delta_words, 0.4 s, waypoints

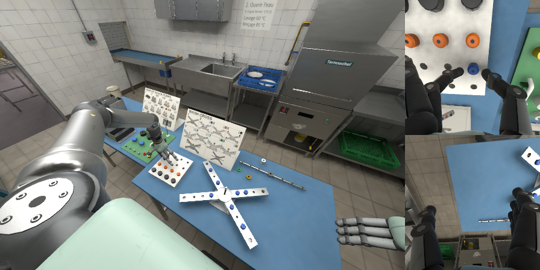R 451 450 50, 0 100 0, -86 0 50, 126, tips 0 -75 145, 23 74 147, 0 74 147, -23 74 147. L -262 739 565, 7 100 -4, -82 7 56, 30, tips 0 25 145, 23 -100 132, 0 -23 147, -23 -102 129. Base. Head 30 43. Camera 786, 0 69 73, 100 0 0

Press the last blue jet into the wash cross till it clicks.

R right 0t500500500i500500500m500500500r500500500 L down 11 near 1 tipaway 0 close 16t500492500i500497497m500509500r500500501 B500500500
